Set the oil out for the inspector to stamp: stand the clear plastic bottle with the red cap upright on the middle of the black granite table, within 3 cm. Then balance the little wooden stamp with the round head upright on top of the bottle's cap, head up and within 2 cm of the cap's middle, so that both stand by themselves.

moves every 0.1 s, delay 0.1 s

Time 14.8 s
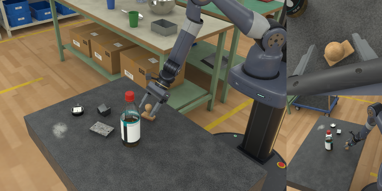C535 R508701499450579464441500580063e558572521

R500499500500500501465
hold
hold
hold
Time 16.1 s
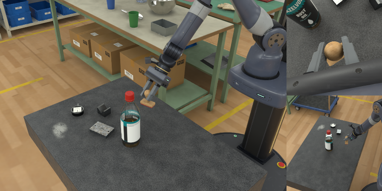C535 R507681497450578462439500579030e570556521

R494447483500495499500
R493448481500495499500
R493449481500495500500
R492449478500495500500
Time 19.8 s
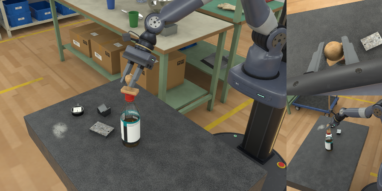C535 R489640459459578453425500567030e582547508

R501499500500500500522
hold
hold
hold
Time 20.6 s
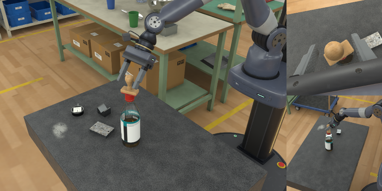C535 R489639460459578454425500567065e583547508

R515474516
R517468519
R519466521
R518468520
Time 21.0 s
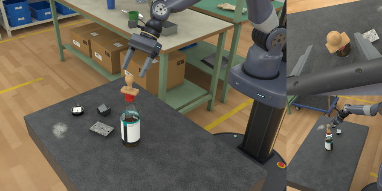C535 R495628466459578454425500567075e591540513

R515472518
R511479513
R508484509
R505491506
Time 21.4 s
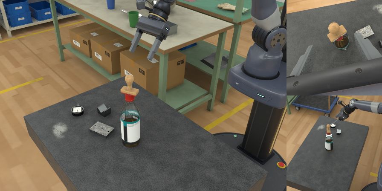C535 R501617473459578453425500567075e601535517

hold
hold
hold
hold
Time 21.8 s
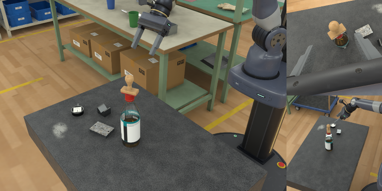C535 R503614474459578454425500567075e603534518

hold
R500500500
hold
hold
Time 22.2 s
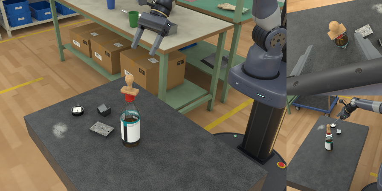C535 R502614474459578454425500567075e603534518

hold
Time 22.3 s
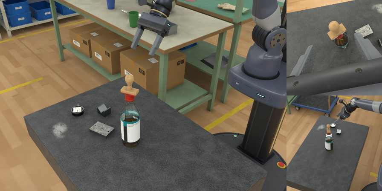C535 R502614474459578454425500567075e603534518

hold
hold
hold
hold
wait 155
done
